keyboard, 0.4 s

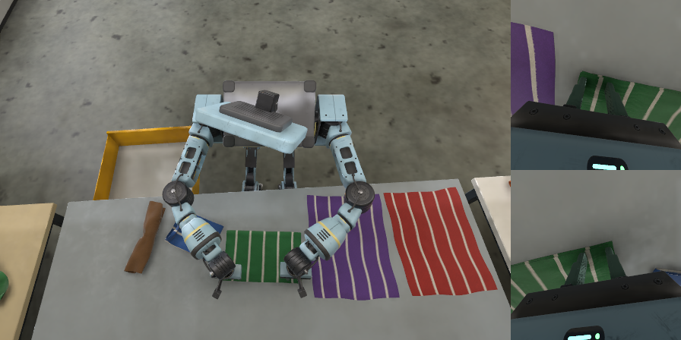R -163 1186 125, -1 100 -5, -100 -1 6, 35. L 92 1185 117, 0 99 -15, -100 1 5, 35. Base. Camera 2000, -4 89 45, 100 5 0

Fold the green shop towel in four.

R> a5 r8 w1 z3 L> d5 r8 z3
